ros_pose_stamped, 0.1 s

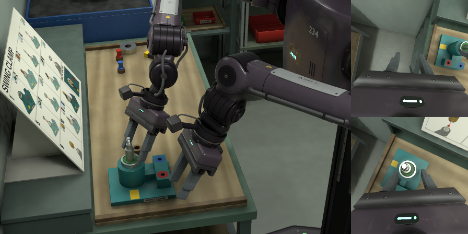R 569 -43 112, 46 17 -87, 33 -95 -1, 56. L 538 197 188, 47 -3 -88, -6 -100 0, 46. Base. Camera 832 1047 1010, -26 -77 -58, -94 35 -3
right_pose: {position: {x: 0.5685, y: -0.0427, z: 0.1121}, orientation: {x: -0.955, y: -0.158, z: -0.248, w: 0.046}}
right_gripper: {position: 0.0564}
left_pose: {position: {x: 0.5378, y: 0.1965, z: 0.1877}, orientation: {x: 0.970, y: -0.030, z: 0.242, w: 0.009}}
left_gripper: {position: 0.0463}
base: {forward: 0.0000, left: 0.0000, turn_left: 0.000}

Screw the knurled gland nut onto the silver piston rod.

right_pose: {position: {x: 0.5443, y: -0.0824, z: 0.1136}, orientation: {x: -0.964, y: -0.116, z: -0.232, w: 0.055}}
right_gripper: {position: 0.0794}
left_pose: {position: {x: 0.5371, y: 0.1959, z: 0.1882}, orientation: {x: 0.970, y: -0.030, z: 0.242, w: 0.008}}
